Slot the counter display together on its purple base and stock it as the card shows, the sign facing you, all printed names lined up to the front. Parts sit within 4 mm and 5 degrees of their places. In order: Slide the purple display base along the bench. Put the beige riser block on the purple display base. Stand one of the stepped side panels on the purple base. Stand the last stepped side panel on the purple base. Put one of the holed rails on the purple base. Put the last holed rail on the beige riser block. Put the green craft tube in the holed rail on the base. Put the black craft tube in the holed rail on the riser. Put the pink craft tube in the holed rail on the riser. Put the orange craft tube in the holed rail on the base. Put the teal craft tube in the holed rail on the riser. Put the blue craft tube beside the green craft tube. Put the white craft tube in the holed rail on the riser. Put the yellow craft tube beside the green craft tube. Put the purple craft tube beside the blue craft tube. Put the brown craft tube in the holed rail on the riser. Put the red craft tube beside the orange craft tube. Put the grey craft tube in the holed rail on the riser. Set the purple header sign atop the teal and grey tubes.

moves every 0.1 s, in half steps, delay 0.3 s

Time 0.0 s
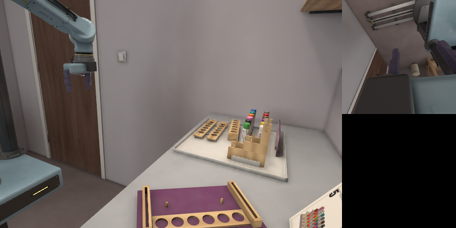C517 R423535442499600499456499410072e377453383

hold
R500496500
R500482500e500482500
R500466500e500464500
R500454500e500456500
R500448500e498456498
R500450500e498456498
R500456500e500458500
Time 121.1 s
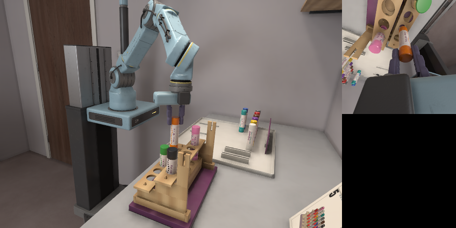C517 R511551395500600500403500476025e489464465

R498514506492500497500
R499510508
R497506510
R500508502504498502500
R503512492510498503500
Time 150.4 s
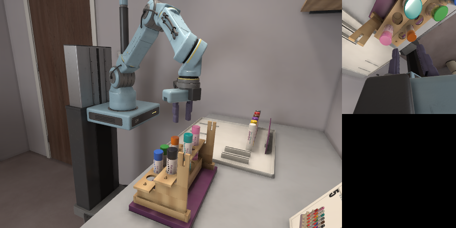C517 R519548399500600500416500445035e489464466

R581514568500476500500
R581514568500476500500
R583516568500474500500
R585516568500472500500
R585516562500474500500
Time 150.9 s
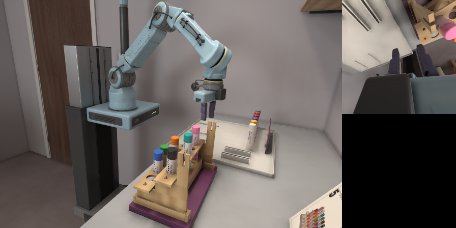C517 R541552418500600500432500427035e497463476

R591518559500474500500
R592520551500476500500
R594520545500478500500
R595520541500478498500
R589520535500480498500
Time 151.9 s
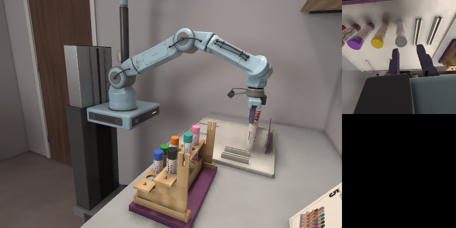C517 R588562445499600500469500405035e521485485

hold
hold
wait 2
R500510498502500502500
R500522500
R500534500
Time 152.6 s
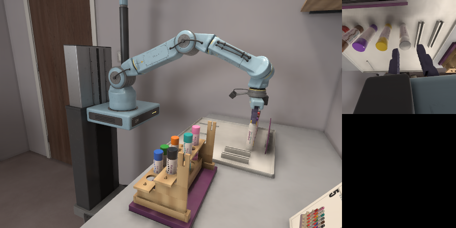C517 R589562445500600500471500404035e522487486

R498536502500500502500
R498528498
R500514498
R500506498
hold
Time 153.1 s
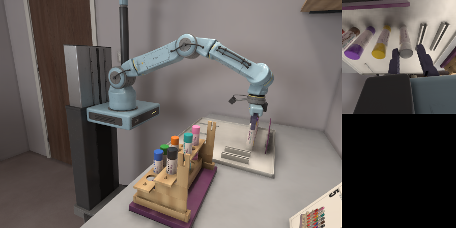C517 R589569445498600501471500404035e524491485

hold
R498500500500500500465
hold
hold
hold
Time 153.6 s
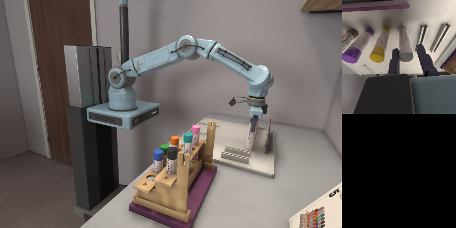C517 R589570445499600501471500404035e524492484

hold
hold
R500492500
R500482500
R500466500
R494454498500502500500
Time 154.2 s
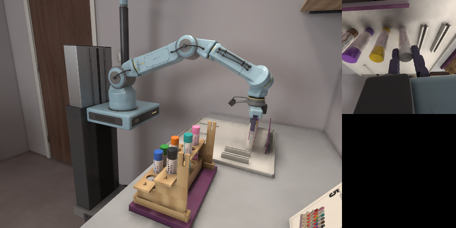C517 R589570445499600501471500404025e524492484

R463448489500510500500
R428450479500518500500e459424509
R414448472500522500500
R414448470500522502500
R415450462500522502500
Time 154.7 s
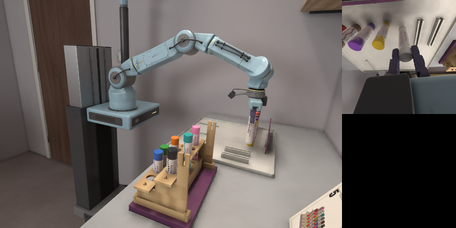C517 R586561444499600501467500405025e520484485

R416452454500522500500
R420454448500524500500
R423456444500526500500
R425456440500526500500
R427458437500526500500
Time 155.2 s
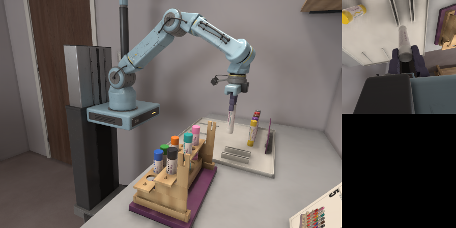C517 R562547435499600501448500415025e506466485

R427456437500524502500
R427458437500524502500
R427458437500524500500
R425458436500524500500
R429462437500526500500
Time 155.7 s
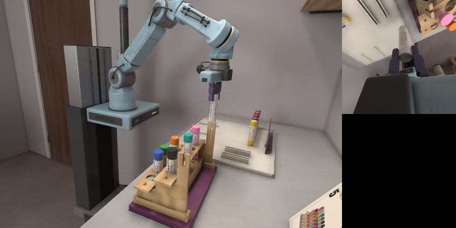C517 R541535418499600501429500430025e495459480

R437474439500528500500
R455506439498530500500
R477538442498532500500
R507566455500528500500
R524578472500524498500
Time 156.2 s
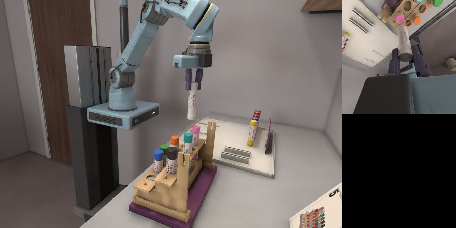C517 R522524401500600501414500450025e487458473

R525564484498518498500
R515538491498510500500
R508518497500504500500
hold
hold
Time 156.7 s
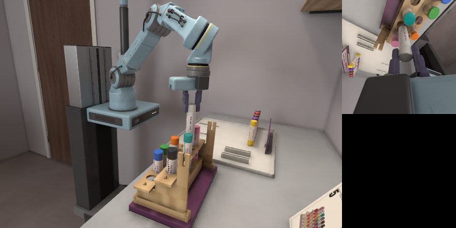C517 R523540390500600500404500472025e492469463

hold
hold
hold
hold
R496502502490500495500
R494506506481500489500
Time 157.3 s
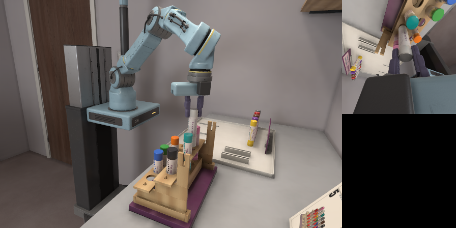C517 R524543390500600500403500474025e493471463

R495508508485500491500
R496512506494500496500
R496510506
R495504510
R498506502504500504500
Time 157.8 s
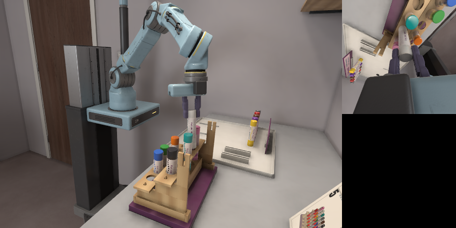C517 R523544391505599491404503474025e492465467

R503514492511500507500
R507528485515500509500
R507536485513500507500
R503544492508500505500
R502544498
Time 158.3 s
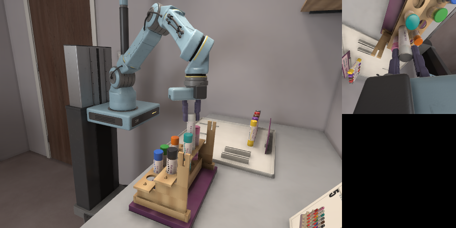C517 R523547391503600495403501474025e492467466

R500532500
R500520500
R500512500
hold
R500502500
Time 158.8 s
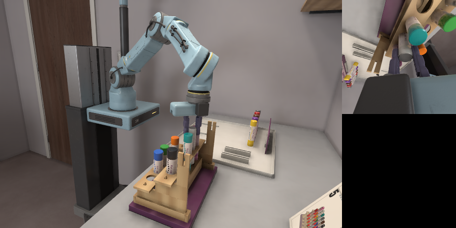C517 R523557390499600501403499474025e495476460

hold
hold
R500500500500500500515
R500500500500500500508
hold
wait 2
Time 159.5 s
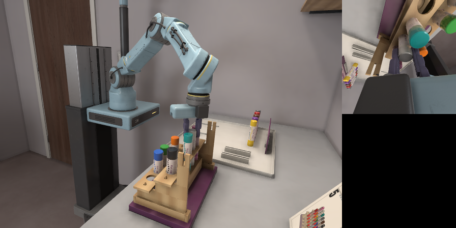C517 R523559390500600500403500474025e495476460

hold
R502496502
R504488502e506498506
R504468500
R506450504500500500505
R526442526500498500500
